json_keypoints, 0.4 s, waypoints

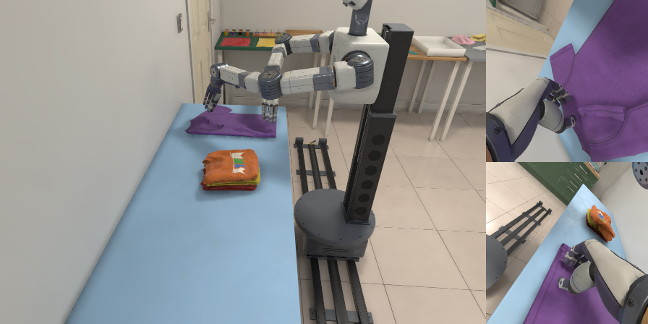R 381 -12 57, 0 6 -100, 2 100 6, 32, tips 15 24 124, 21 70 125, 4 70 125, -13 71 122, -28 73 110. L 695 -57 71, 37 33 -87, 0 93 36, 32, tips 14 -23 124, 21 -71 125, 4 -70 125, -12 -71 122, -28 -72 109. Base. Camera 428 1546 816, 5 -83 -55, -100 -7 1
{"right": {"points": [380.5, -18.4, 176.9, 380.5, -37.6, 55.6, 381.4, 14.1, 58.5], "thumb": [14.7, 23.7, 124.3], "index": [21.3, 70.4, 125.1], "middle": [4.1, 70.4, 125.3], "ring": [-12.6, 70.9, 121.6], "little": [-27.5, 73.1, 109.6]}, "left": {"points": [650.8, -96.4, 175.2, 695.4, -32.4, 80.4, 695.5, -81.1, 61.9], "thumb": [14.4, -23.3, 123.9], "index": [20.7, -70.6, 125.4], "middle": [3.7, -70.1, 125.1], "ring": [-12.2, -70.6, 121.6], "little": [-27.8, -72.3, 109.2]}, "base": [0.0, 0.0, 0.000]}

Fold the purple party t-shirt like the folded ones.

{"right": {"points": [394.0, -100.0, 203.7, 393.9, -125.5, 83.6, 394.9, -72.7, 83.9], "thumb": [14.7, 22.7, 124.3], "index": [21.3, 71.0, 125.1], "middle": [4.1, 70.6, 125.3], "ring": [-12.6, 71.9, 121.6], "little": [-27.5, 73.3, 109.7]}, "left": {"points": [665.1, -21.3, 167.7, 701.5, -3.4, 51.8, 703.5, -55.4, 56.1], "thumb": [14.7, -23.9, 123.9], "index": [20.7, -69.9, 125.4], "middle": [3.7, -69.7, 125.0], "ring": [-12.2, -70.0, 121.5], "little": [-27.7, -71.6, 109.2]}}
